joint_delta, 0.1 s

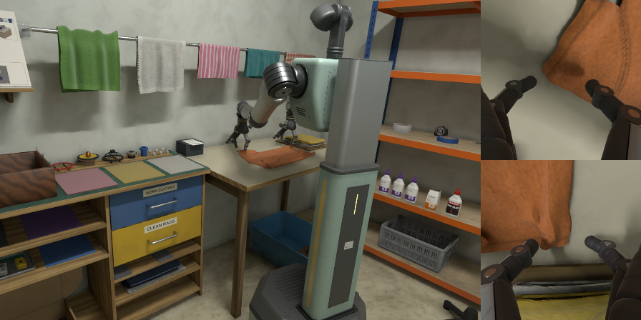R joints 52 6 8 43 -21 -95 -6, 721 -301 806, 0 1 -100, 95 30 1, 57, tips 0 -37 145, 23 101 131, 0 38 147, -23 103 129. L joints 50 -13 -11 43 5 -95 30, 700 57 801, 0 0 -100, -95 -31 0, 61, tips 0 40 145, 23 -101 131, 0 -38 146, -23 -102 130. Torso joints 716. Base. Camera -973 927 1286, 85 -44 -29, -45 -89 6

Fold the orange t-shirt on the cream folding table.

R499500499497501504500491t500505500i500502497m500495500r500501500 L499500500497500503500491t500495500i500498499m500505500r500498499 B500500500
